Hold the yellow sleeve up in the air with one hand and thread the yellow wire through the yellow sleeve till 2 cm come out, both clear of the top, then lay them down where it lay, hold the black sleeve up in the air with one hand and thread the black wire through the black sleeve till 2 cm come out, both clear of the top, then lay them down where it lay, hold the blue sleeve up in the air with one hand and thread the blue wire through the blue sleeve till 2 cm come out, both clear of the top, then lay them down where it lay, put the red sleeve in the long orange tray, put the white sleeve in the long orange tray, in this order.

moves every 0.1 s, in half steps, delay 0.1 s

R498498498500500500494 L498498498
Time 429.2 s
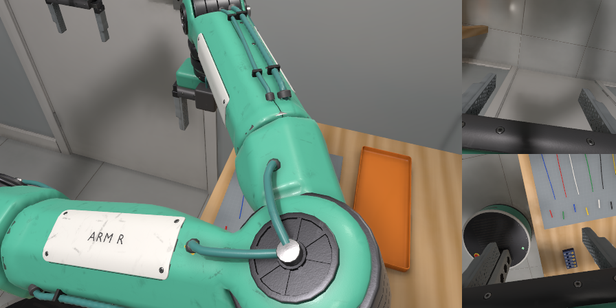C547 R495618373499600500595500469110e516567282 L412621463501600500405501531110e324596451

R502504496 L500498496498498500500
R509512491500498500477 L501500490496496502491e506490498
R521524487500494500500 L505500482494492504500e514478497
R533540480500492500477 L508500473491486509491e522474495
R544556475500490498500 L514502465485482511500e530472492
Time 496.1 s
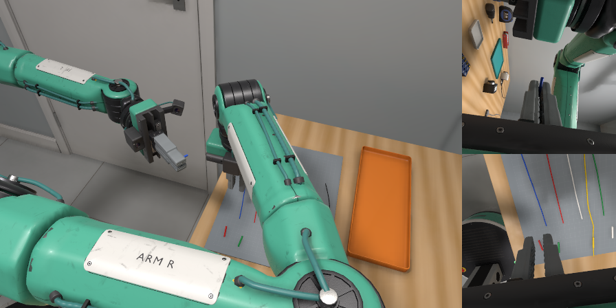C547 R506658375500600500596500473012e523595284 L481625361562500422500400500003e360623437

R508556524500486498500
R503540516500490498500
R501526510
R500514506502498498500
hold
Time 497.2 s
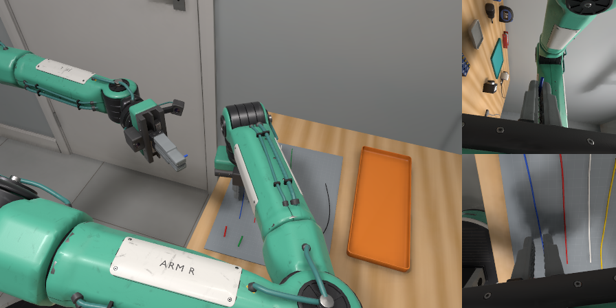C547 R508674382500600500599500486012e524613290 L481625361562500422500400500003e360623437

R502506506
R502506504500500500500
R502506504
R500504504
R498504502
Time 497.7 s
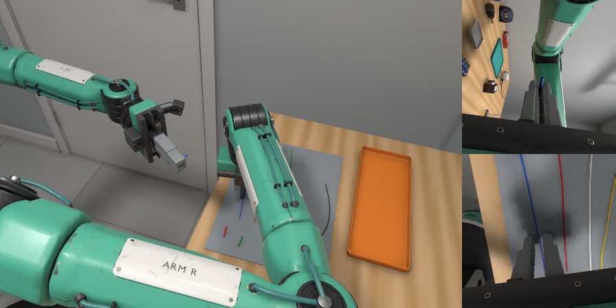C547 R509676383500600500599500486012e524617292 L481625361562500422500400500003e360623436

R498506500
R498506498
R498504498
R498504498
R498506498
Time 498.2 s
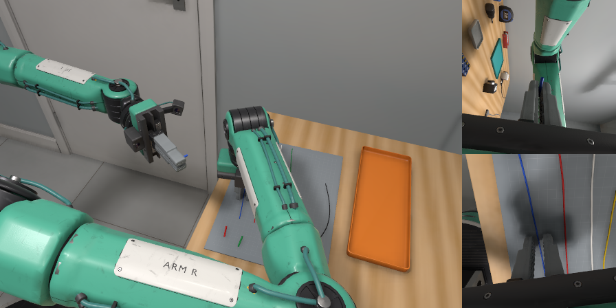C547 R509678384500600500599500486012e524618292 L481625361562500422500400500003e360623437

R498498498
hold
hold
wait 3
R498498498500500500496
hold
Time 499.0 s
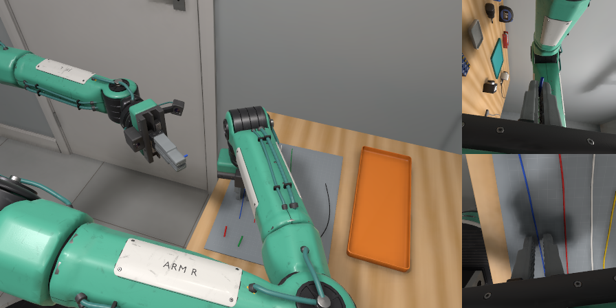C547 R509678383500600500599500486012e524618292 L481625361562500422500400500003e360623436

hold
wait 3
R498498498500500500497
hold
hold
hold
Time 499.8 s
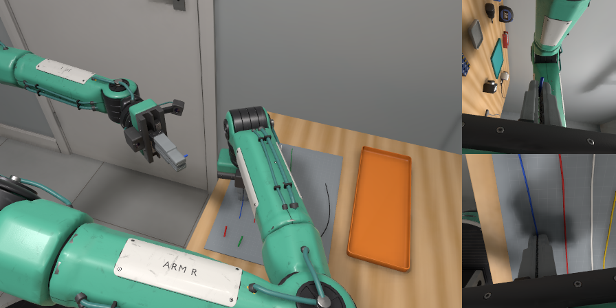C547 R509678383500600500599500486001e524617292 L481625361562500422500400500003e360623436

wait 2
R498486500500502500500
R498474502500504500500
R498454506500508500500
R499436508498512500500
R498420504498518500500
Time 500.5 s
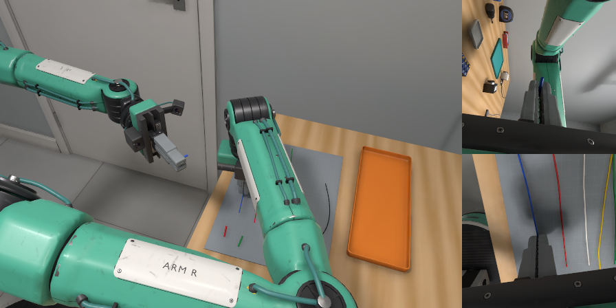C547 R509671384500600500598500481001e524617292 L481625361562500422500400500003e360623436

R498410500498522500500
R497406490498526502500
R497408480498530502500 L498498496
R496418468498534502500 L503498492
R496430462496534502500 L509498483
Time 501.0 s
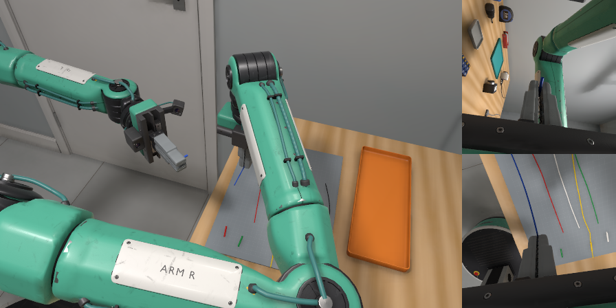C547 R509647382498600498591501458001e525615295 L481625361562500422500400500003e360623436

R497440458496534500500 L520498469
R495448458498532500500 L529498460
R495454460498530502500 L529498460
R494458462498526502500 L524498464
R490464465498522502500 L516498475
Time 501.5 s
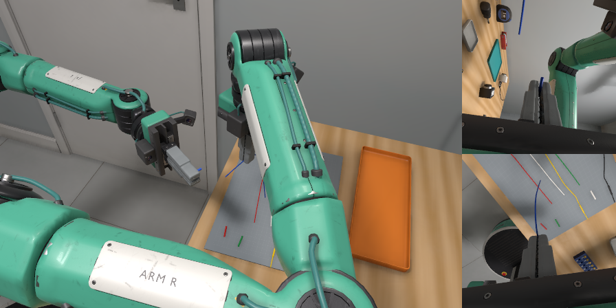C547 R509633372496600497574501432001e523598285 L489625352562500422500400500003e367623431

R484472467498518502500 L509498483
R480482471500510500500
R478488477500504500500
R483494483
R487498489500502500500
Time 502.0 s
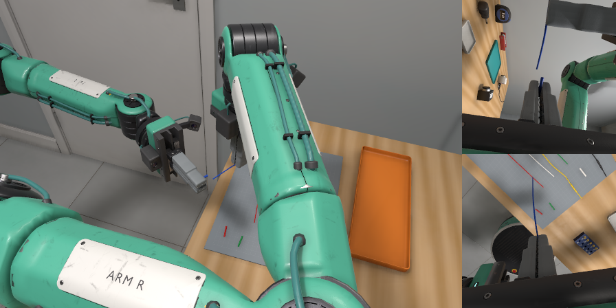C547 R505627364495600496566500424001e518583275 L491625350562500422500400500003e371623429

hold
hold
hold
hold
hold
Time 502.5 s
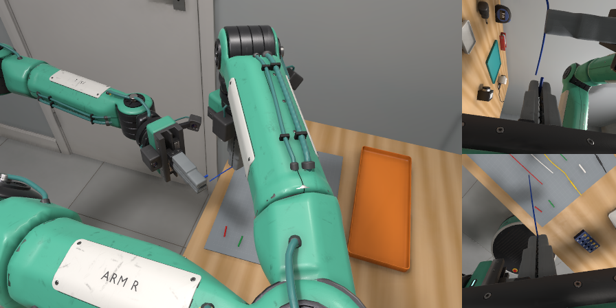C547 R504628363495600496565500424001e517581273 L491625350562500422500400500003e371623429

hold
hold
L498498498
hold
hold
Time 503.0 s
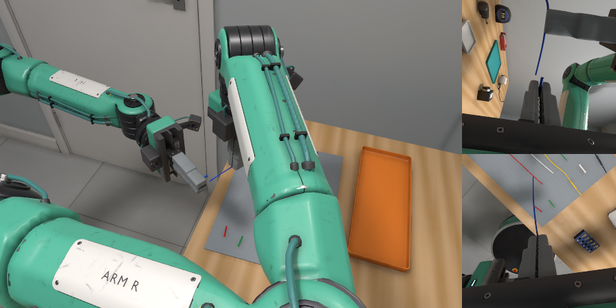C547 R504628363495600496565500424001e517581273 L491625350562500422500400500003e371623429

hold
hold
hold
hold
hold
